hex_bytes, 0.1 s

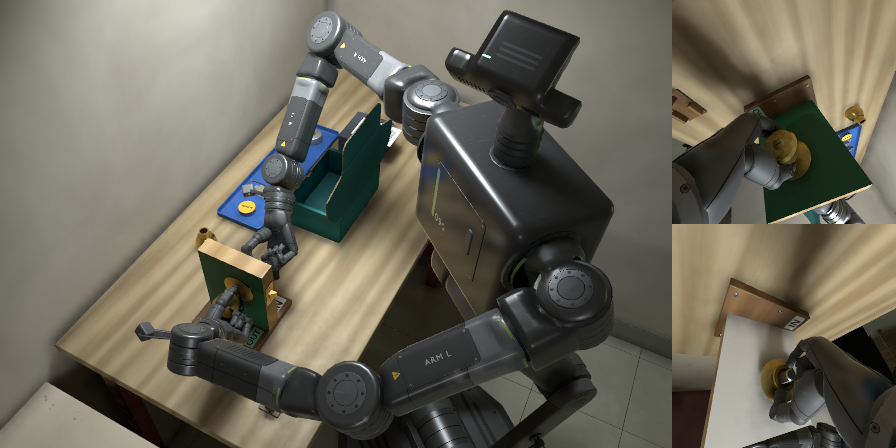R -170 1008 790, -46 1 -89, 43 88 -22, 22, tips 16 22 107, 17 71 108, 7 45 63, -10 43 56, -22 41 51. L -203 1007 726, 25 5 97, -3 -100 5, 20, tips 15 -31 123, 23 -69 125, 6 -63 124, -10 -43 56, -22 -42 51. Base. Camera 1939, 0 74 68, 100 0 0

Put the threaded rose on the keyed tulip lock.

7FB7FE81A800800800ED4800800800800800800800800800800800800800800800800800800800800800F15800800800800800800800800800800800800800800800800800800
